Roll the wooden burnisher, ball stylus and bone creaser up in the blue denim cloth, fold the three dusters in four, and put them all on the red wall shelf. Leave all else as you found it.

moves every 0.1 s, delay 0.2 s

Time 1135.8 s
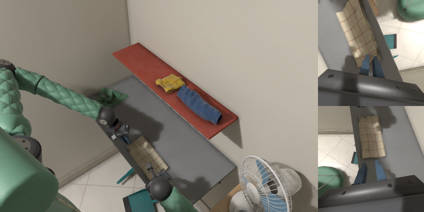C546 R494765391488577563573464558024e577726258 L455775446539592493408539506011e318672467

R512489492502497508504 L504502496507513509500e528503514
R513490492502497508500 L504503497506513508500
R513490492502498508500 L503503497505514507497
R512492493501498508500 L502505497504515507500
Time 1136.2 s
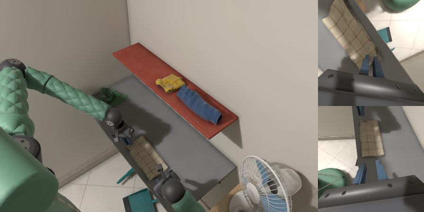C546 R499761388477574564575471560028e580721248 L456776445525597496407526526011e327674471

R512493495501499509500 L502505497504515507500
R513494496502499509500 L502506498504515506500
R514494496502499508500e504487488 L502506498503515506500
R513493496502499508500 L503505497503515506500
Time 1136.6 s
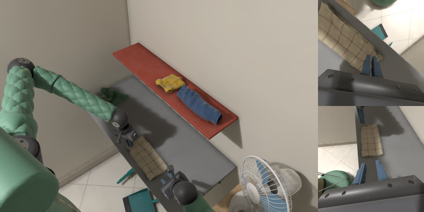C546 R505759386467569564577480561028e582716240 L457779444515599497413514547006e336676475

R512494496501499508500 L503505497503515507500
R513495495501499509500 L502505498503515507500
R513494496501499509500 L502506498503515506504e525503507
R513494496501499508500 L502507498503512505504e522501507
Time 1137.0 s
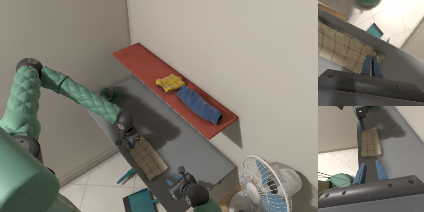C546 R511757385458563565577488562028e583712234 L459782443505600499424505565006e344678477

R512493496502499508500 L501507498503509504504
R511494496502499508500 L500508498502506503497
R511495496501500507500 L500508499
R507496497501500504500 L500506500500501500500
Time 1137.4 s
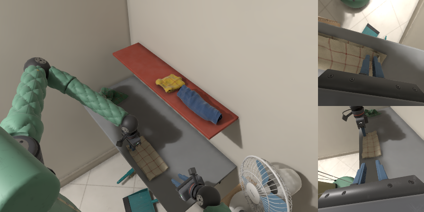C546 R516754384450557565578496563028e583710229 L460785443498600502436497577004e351678480

R503497498501500502500 L500503499
R501498498500500501500
hold
hold
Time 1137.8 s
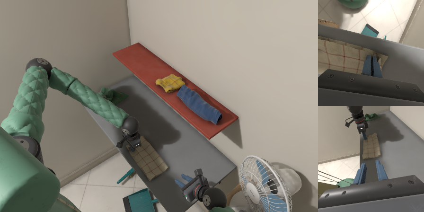C546 R519753383447553566578500563028e582711226 L459788443498600503437497578004e353680480

R499499499
hold
hold
L499498499
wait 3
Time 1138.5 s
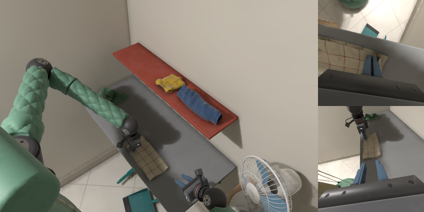C546 R519753383447553566578500563028e582711226 L460788443498600503437497578004e353680480

L500499499
L500501499
L500503499
L499504499
L499503499
L499503499
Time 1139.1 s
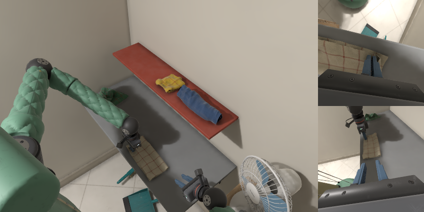C546 R519753383447553566578500563028e582711226 L460789443498600503437497578004e353680480

L500502499
L500498499
hold
hold
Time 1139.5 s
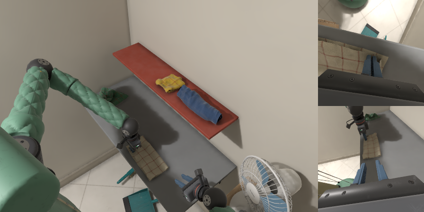C546 R519753383447553566578500563028e582711226 L459790444498600502437497578004e354680480

hold
hold
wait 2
L499499499500500500506
L499499500
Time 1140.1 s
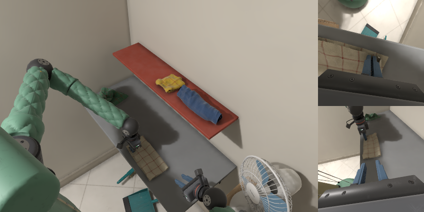C546 R519753383447553566578500563028e582711226 L460790444498600503437497578004e353680480

L498499501500500500512
L497499501
L497499501501500500506
L497498502
